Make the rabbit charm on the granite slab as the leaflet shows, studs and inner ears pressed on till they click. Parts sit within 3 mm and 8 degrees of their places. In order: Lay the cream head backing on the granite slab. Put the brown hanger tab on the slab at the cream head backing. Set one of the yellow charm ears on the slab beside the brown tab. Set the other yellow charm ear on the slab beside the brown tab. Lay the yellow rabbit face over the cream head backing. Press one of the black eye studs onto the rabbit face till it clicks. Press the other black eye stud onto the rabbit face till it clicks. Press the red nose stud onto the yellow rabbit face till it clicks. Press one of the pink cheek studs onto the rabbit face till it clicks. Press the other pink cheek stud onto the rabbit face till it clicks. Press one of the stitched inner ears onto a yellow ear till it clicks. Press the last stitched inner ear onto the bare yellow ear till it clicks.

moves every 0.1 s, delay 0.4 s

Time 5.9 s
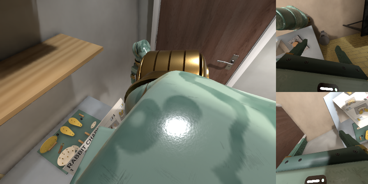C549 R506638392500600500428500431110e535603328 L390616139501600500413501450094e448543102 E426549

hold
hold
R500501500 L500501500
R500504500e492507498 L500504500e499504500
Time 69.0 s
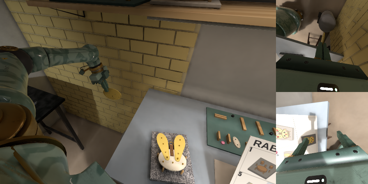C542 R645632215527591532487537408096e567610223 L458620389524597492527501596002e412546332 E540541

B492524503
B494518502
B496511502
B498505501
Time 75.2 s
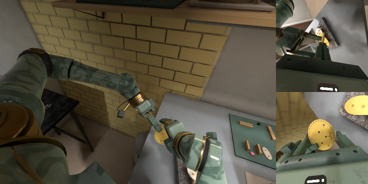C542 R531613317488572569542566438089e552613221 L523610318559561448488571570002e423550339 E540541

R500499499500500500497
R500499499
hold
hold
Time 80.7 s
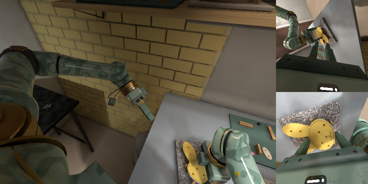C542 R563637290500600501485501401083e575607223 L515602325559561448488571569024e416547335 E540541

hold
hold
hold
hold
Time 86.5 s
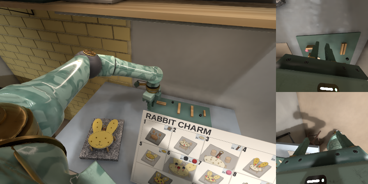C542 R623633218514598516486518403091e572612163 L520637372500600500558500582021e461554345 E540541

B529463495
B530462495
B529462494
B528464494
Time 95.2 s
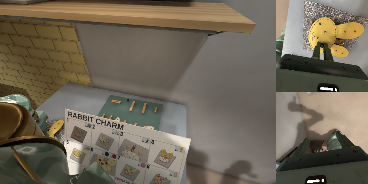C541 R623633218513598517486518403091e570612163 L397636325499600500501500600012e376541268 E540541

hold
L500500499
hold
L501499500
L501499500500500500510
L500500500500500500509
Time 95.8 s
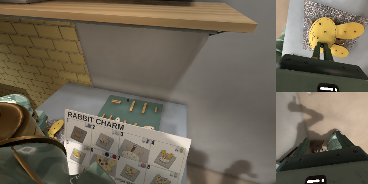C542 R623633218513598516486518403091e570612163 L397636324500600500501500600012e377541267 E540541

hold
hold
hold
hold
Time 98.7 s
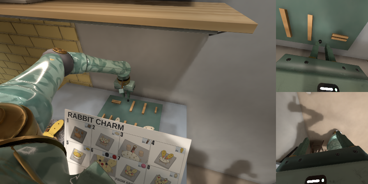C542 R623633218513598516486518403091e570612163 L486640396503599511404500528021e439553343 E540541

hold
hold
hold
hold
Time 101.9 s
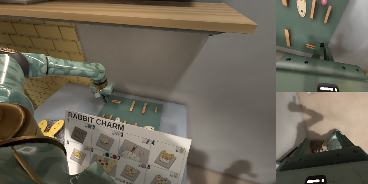C542 R623633218513598516486518403091e570612163 L451633378503600509402501518013e404546327 E540541

L453495464498497500500e472496454
L454496462498497500500e476495453
L454496462498497501500e480493453
L455497461498497501500e484492453
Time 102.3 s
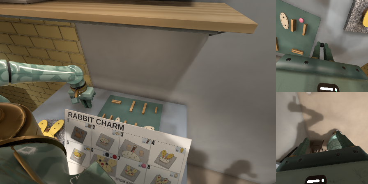C542 R623633218513598516486518403091e570612163 L429630364502600506401501513013e389543309 E540541

L456498460498496500500e488492453
L457499459498496500500e491492452
L459500460498497501500e494494454
L463502464498497501500e497496461
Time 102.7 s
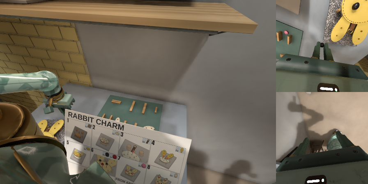C542 R624633218514598516486518403091e570612163 L410629348501600504400501509013e380541289 E540541

L470503469498497501500e500497471
L480504479e501496483
L488505488499499500500e501495494
L494503495e500493501
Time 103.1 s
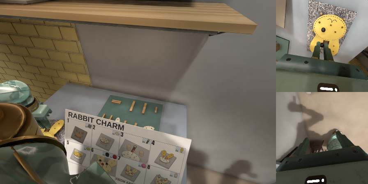C542 R624634218514598516486518403091e570612163 L392629331501600501400501503013e377539269 E540541

L498501498e500493503
L499500499e500495502
L500500500
hold
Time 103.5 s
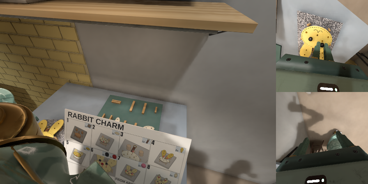C542 R623633218513598516486518403091e570612163 L386631325501600500400501501013e377536265 E540541

hold
hold
L501505500501499500500
L503509500501499501500
L502509500
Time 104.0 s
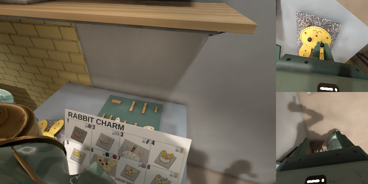C542 R623633218513598516486518403091e570612163 L386631325501600500400501501013e377535265 E540541

L501508499
L500507499
L500505500500499500500
L500503500
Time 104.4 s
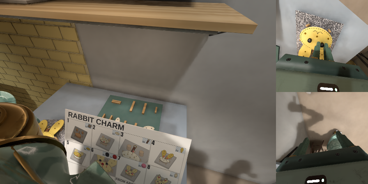C542 R623633218513598516486518403091e570612163 L386634325500600501400500501013e377536266 E540541

hold
hold
L500504500
L500507500
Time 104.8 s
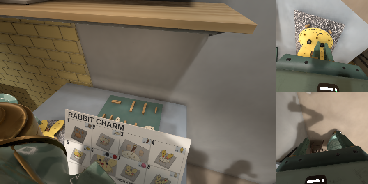C542 R623634218513598516486518403091e570612163 L386636325500600501400500500013e377537267 E540541

L499509500
L499510500
L499511500
L499510500
L499508500
L500504501e500504499
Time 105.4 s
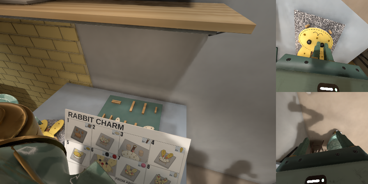C541 R623634218513598517486518403091e569612164 L386636325499600501400499500013e376537268 E540541

L500502501
L500501501
hold
hold
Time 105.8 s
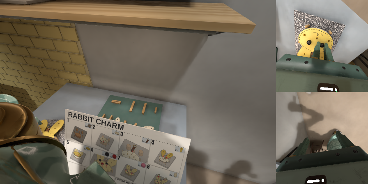C542 R623634218513598516486518403091e570612163 L386636325500600501400500500013e377537268 E540541

L500500500
L500499500500500500510
L500499500500500500508
hold
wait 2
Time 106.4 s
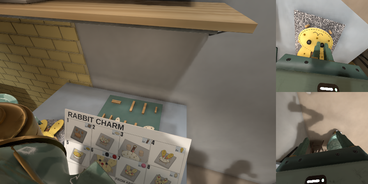C542 R623633218514598516486518403091e570612163 L386636324500600501400500500013e377537267 E540541

hold
L500491500
L502482503500503500503
L510482515500517500500e500496508
L520488530500532500500e500505523
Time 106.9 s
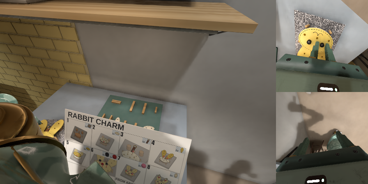C542 R623633218514598516486518403091e570612163 L386635324500600500400500500021e377537267 E540541

L528493541500541500500e501510536
L533496545500544500500e504511544
L537498545500544500500e507513546
L539500542500544500500
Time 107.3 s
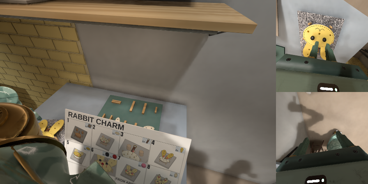C542 R623633218514598516486518403091e570612163 L391629331500600501403499524024e377536271 E540541

L541500538500545500500
L544501533500545500500
L546502526501545500500
L547503519501545500500e517508535
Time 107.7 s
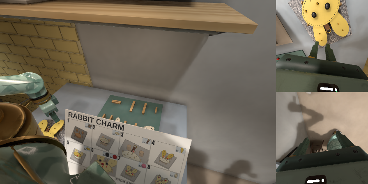C542 R623633218513598516486518403091e570612163 L406628350500600500438500578024e380541290 E540541

L549504512500545500500
L550505506500544499500
L551506498500544499500
L553506492501545500500
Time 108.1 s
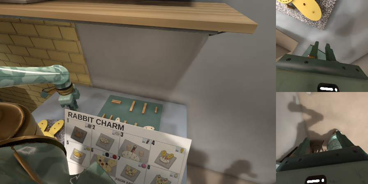C542 R623633218514598516486518403091e570612163 L426629361499600500501500600024e388543308 E540541

L554507485500545500500
L554509479500544499500
L553510475500543499500
L550511473500542500500e532504525
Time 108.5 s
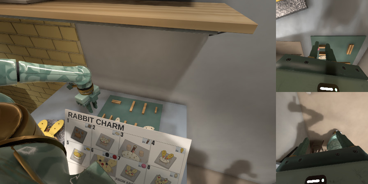C542 R623633218514598516486518403091e570612163 L448632362499600501563500578024e398545321 E540541

L544513474500538500500
L536513478500532499500
L522512485500520499500
L511510492500509499500
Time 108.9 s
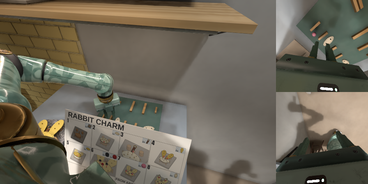C542 R623633218514598516486518403091e570612163 L471636351499600500597501524024e411547332 E540541

L504506496
L502503498500500500500
L501500500500500500500
hold
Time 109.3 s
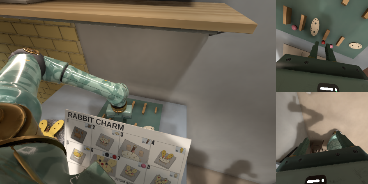C542 R623633218513598516486518403091e570612163 L482641345500600501600500491024e420550337 E540541

hold
hold
hold
L499505499
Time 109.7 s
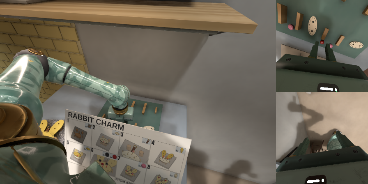C542 R623633218513598516486518403091e570612163 L483642344500600501600500491024e421550337 E540541

L499511498499500500500
L500512498
L500511499
L500509500
L500507500
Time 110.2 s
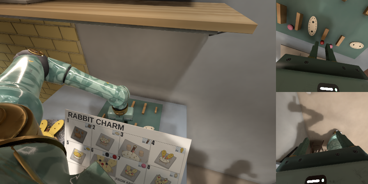C542 R623633218513598516486518403091e570612163 L482644344500600500600500491024e421551338 E540541

L500504499
hold
hold
L500499500500500500476
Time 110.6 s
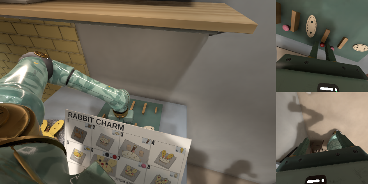C542 R623633218513598516486518403091e570612163 L482649344500600500600500491024e423553338 E540541

hold
hold
L500500500
hold
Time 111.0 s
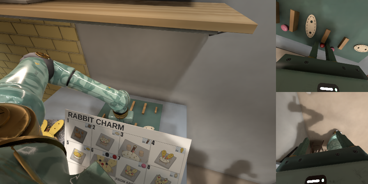C542 R623633218513598516486518403091e570612163 L482649344500600500600500491018e423553338 E540541

hold
L500491500
L497481502500498500500
L483474510500491500500
L466473519500483500500
L455478524500478500500
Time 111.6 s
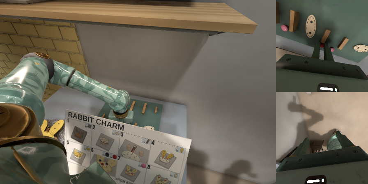C542 R623633218513598516486518403091e570612163 L482649344500600500600500491014e423552338 E540541

L450483526500476500500
L446487524500476501500
L444488521500476501500
L443490514500475501500
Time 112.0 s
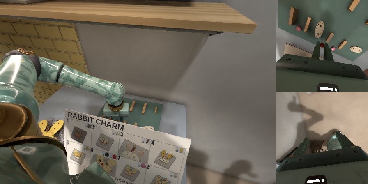C542 R623633218513598516486518403091e570612163 L473638350501600500600499508014e410547331 E540541

L442491508500474500500e473496467
L441492498500473500500e471498464
L442493489500472501500e474499460
L445494479500472501500
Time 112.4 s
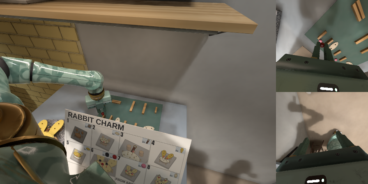C542 R623633218513598516486518403091e570612163 L449632359500600500590500543014e396544319 E540541

L448496470500473501500
L454497463500475501500e481494449
L458498457500475500500e485493447
L462499453500476500500e489491446
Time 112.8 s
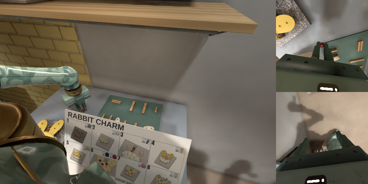C542 R623633218514598516486518403091e570612163 L424629357500600500565500576014e385543301 E540541

L465500452499477500500e493489447
L471502455499479500500e498492455
L478504461499482500500e500489463
L486505473499488500500e501488480
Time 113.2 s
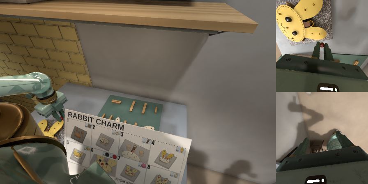C542 R623633218513598516486518403091e570612163 L405628341500600501532499595014e377540278 E540541

L491505484500494501500e501489492
L495504493e501491500
L499501497500499500500e501493503
L500500499e500496502
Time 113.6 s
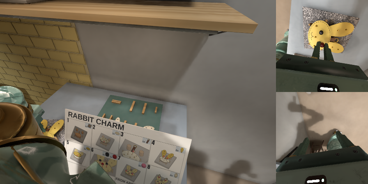C542 R623633218514598516486518403091e570612163 L393629323501600500503500600014e377536263 E540541

Le500499502
hold
hold
hold
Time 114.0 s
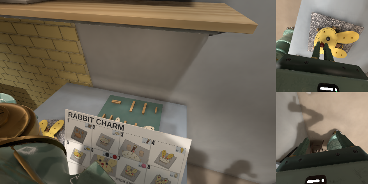C542 R623633218513598516486518403091e570612163 L391631320500600500500500600014e377532263 E540541

hold
L501504500500502500500
L502508500500503500500e500499508
L501509500e500497510
L500507499e500497508
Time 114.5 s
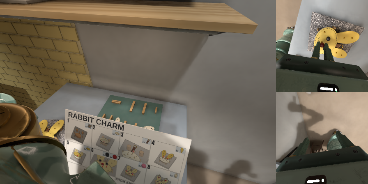C542 R623633218513598516486518403091e570612163 L391631320500600500500500600014e377533263 E540541

L500507499e500500506
L500506499
L500503500
hold
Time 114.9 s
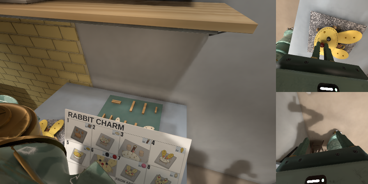C542 R623633218513598516486518403091e570612163 L392634320500600500502500600014e377532267 E540541

hold
L500504500
L500506500
L500508500
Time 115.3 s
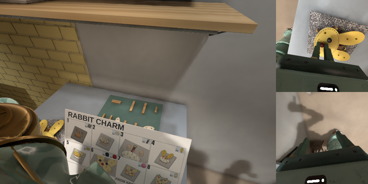C542 R623633218513598516486518403091e570612163 L392636320500600500502500600014e377532268 E540541

L500510500
hold
hold
L500507500
L500504500
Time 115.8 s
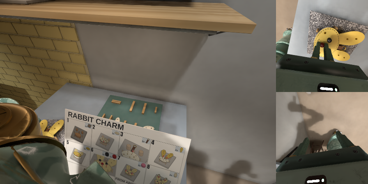C541 R623634218513598516486518403091e570612163 L391636320499600500502500600014e377532268 E540541

L500503500
L500501500
hold
hold
L501500500
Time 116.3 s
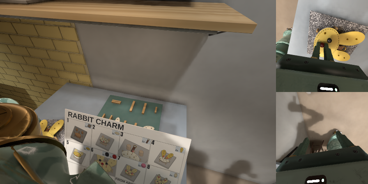C542 R623633218513598516486518403091e570612163 L392636320500600500502500600014e377532268 E540541

L501499500
hold
L500499500500500500510
L500499500500500500508
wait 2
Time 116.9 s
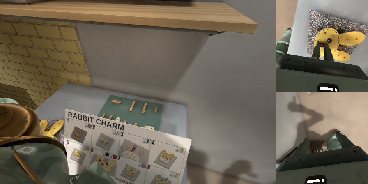C542 R623633218514598516486518403091e570612163 L392636319500600500502500600014e377532268 E540541

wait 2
L501491501
L502484505500501500503e501493497
L508483522500503500500e500497511
L515488540500504500500e501503532
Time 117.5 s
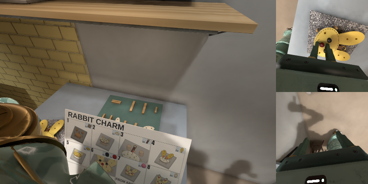C542 R623633218514598516486518403091e570612163 L392636320500600500502500600022e377532268 E540541

L521494550500505500500e503507545
L526498552500505500500e506511548
L533499549500505500500e509513548
L538501544500505500500
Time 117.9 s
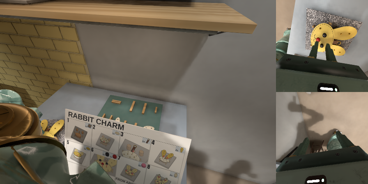C541 R623633218514598516486518403091e570612163 L396629329500600500506500600025e378531274 E540541

L544504536500506500500
L550506527500506500500
L554507516501505500500
L557508507501505500500
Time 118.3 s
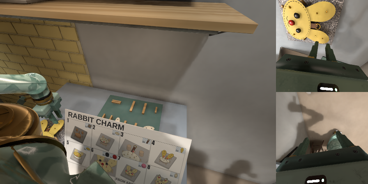C542 R623633218514598516486518403091e570612163 L409629349500600499514501599025e382536295 E540541

L557510499500505500500
L555512494500505500500
L548514491500504500500
L539514490500504499500
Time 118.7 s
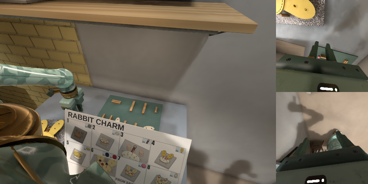C542 R623633218514598516486518403091e570612163 L432632357500600500522500598025e390540311 E540541

L525513492
L513510495
L505506498
hold
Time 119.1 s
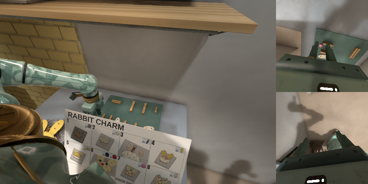C542 R623633218513598516486518403091e570612163 L453638354500600499528501596025e399546323 E540541

L500501500
L500500500
hold
hold
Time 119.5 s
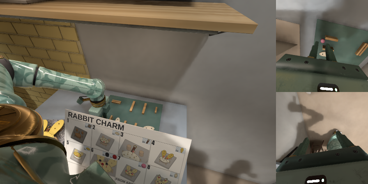C542 R623633218513598516486518403091e570612163 L457641353500600499528500596025e402547325 E540541

hold
L500506501501500501500
L499513502
L500515501
L500513500
L500510500
